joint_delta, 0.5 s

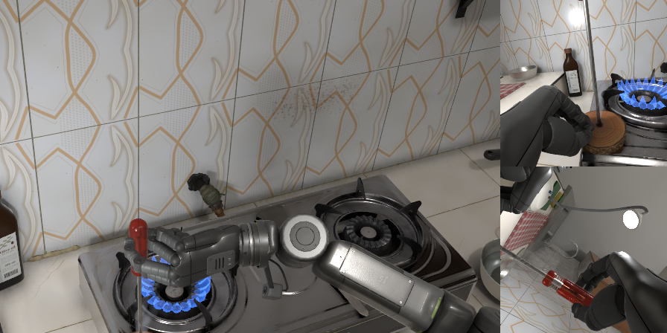R joints 83 0 -56 46 -63 33 35, 716 146 270, 88 48 -4, -48 88 -1, 17, tips 14 31 124, 23 63 125, 6 63 125, -10 43 56, -22 41 51. L joints 61 38 -65 85 14 -39 91, 690 167 31, 49 -42 -76, -87 -32 -38, 0, tips 14 -42 123, 22 -51 126, 4 -50 125, -13 -51 122, -28 -53 109. Torso joints 265. Base. Camera 45 472 1016, 63 -47 -63, -53 -84 9

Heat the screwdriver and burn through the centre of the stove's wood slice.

R497501499501499500499485t502524491i498488496m500487495 L499499499497501501500500t501497500i500503499m500501500
